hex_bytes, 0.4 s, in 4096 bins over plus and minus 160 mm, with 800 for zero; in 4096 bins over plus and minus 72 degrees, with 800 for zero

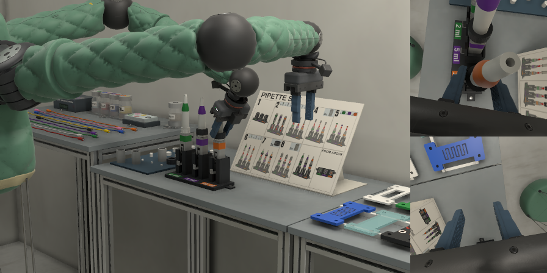R 259 318 1777, 0 100 0, -71 0 -70, 46. L 45 420 2073, -33 82 47, 82 0 58, 37. Camera 591, 0 20 98, 100 0 0

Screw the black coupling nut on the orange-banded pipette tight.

7FF8017FF8008008009528057F48045EB808AF8BF2
